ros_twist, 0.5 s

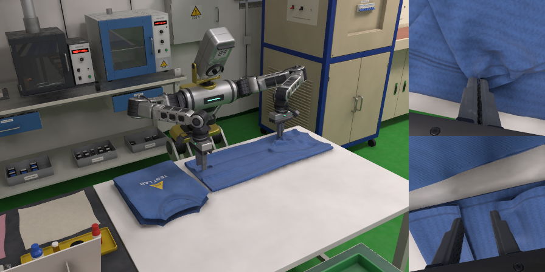R 466 -272 62, 0 0 -100, -100 1 0, 36. L 372 223 39, 0 0 -100, 3 -100 0, 2. Base. Camera 1686 -907 854, -79 43 -43, 49 87 -3

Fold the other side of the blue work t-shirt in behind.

right_twist: {linear: {x: 0.000, y: 0.000, z: 0.000}, angular: {x: 0.00, y: 0.00, z: 0.00}}
right_gripper: {position: 0.036}
left_twist: {linear: {x: 0.001, y: 0.005, z: -0.013}, angular: {x: 0.00, y: 0.00, z: 0.02}}
left_gripper: {position: 0.004}
cmd_vel: {linear: {x: 0.000, y: 0.000}, angular: {z: 0.000}}
